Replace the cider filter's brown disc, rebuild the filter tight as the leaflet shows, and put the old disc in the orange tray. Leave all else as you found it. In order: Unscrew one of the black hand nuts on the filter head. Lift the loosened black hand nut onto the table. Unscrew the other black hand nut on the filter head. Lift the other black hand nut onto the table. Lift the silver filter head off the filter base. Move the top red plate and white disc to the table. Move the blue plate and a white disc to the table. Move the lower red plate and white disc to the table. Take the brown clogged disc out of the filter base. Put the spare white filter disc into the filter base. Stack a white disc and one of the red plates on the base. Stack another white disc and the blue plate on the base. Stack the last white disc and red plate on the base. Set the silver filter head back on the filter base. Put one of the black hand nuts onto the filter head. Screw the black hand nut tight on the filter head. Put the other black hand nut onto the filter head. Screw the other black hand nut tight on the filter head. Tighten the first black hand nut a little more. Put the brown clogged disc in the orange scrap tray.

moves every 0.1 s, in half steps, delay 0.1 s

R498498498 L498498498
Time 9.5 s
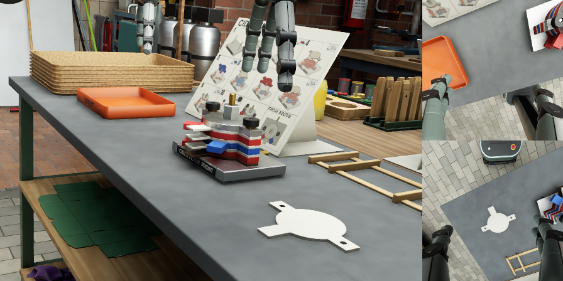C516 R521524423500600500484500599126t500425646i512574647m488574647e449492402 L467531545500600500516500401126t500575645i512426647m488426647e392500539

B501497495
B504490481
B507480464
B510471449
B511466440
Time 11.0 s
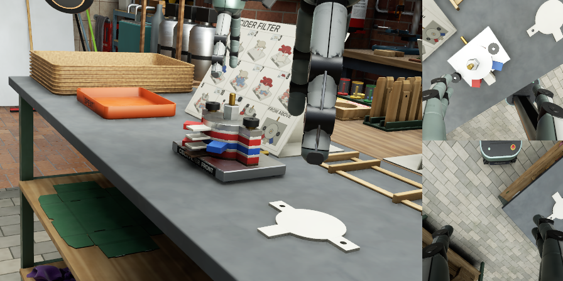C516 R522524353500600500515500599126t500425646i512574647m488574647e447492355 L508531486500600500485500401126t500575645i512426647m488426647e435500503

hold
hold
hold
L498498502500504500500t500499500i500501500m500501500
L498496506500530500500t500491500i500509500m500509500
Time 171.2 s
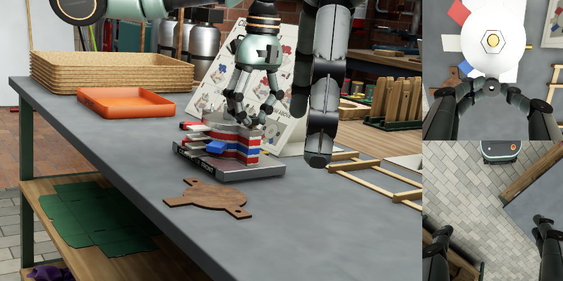C516 R522524352500600500515500599126t500425646i512574647m488574647e447492354 L523554484500600500595500532021t500520645i512481646m488482646e444505486

L496496500500536500500t500501500i500499500m500498500
L496498500502494500500t500502500i500497500m500497500
L496498500502452500500t500503499i500496500m500496500
L496498500500414500500
L498496500500392500500
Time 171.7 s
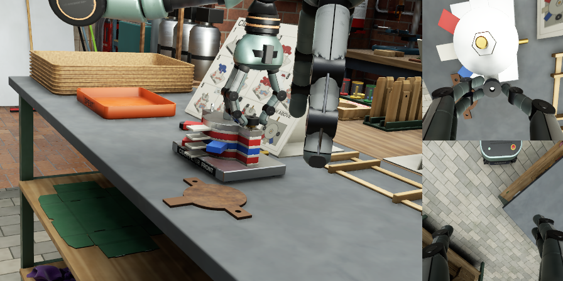C516 R522524352500600500515500599126t500425646i512574647m488574647e447492354 L523554484499600500586500550029t500524645i512477646m488478647e444505486

L498496498500390500500t500501500m500498500
L498498498500388498500t500501500i500499500m500498500
L496498498500386498500
L496496500500386500500
L496496500500388500500m500499500
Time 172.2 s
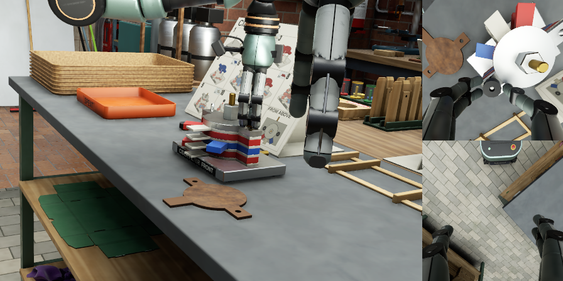C516 R522524352500600500515500599126t500425646i512574647m488574647e447492354 L523554484500600500499500600032t500525645i512476646m488476647e444505487

L496498498500386500500
L496498498500388500500
L496498498500386500500
L498496498500388500500
L498496498500388500500
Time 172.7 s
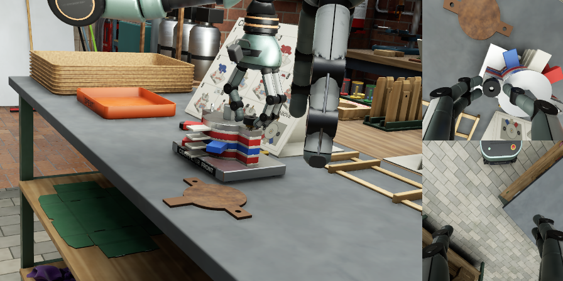C516 R522524352500600500515500599126t500425646i512574647m488574647e447492354 L523554484500600500412500547032t500525645i512476646m488475647e443505487

L496498498500388500500
L496498498500386500500
L498496498500388500500
L498496498500384500500
L498498498500388500500
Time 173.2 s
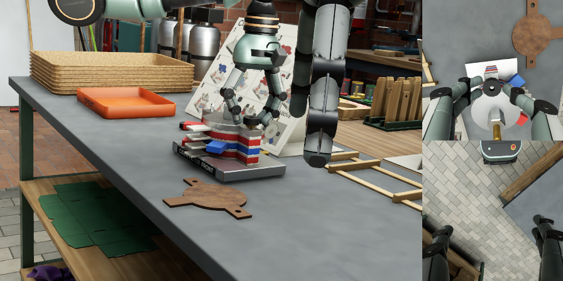C516 R522524352500600500515500599126t500425646i512574647m488574647e447492354 L523554484500600499416500446032t500525645i512476646m488475647e443505487

L498498498502386500500
L498496498502388500500
L498496498500386498500
L498498498500388498500
L498498498500386500500
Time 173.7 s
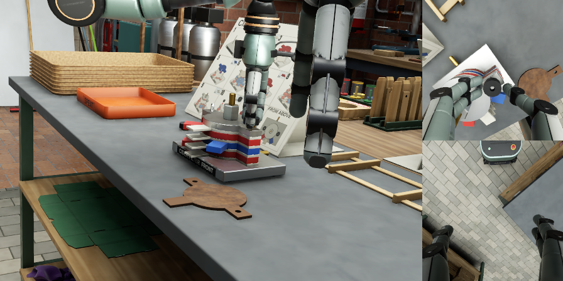C516 R522524352500600500515500599126t500425646i512574647m488574647e447492354 L523554484500600500506500400032t500525645i512476646m488475647e443505486

L498498498500386500500
L498496498500388500500
L498496498500390500500t500496500i500504500m500505500
L498496500500406500500
L498498500500428500500t500496500i500504500m500505500
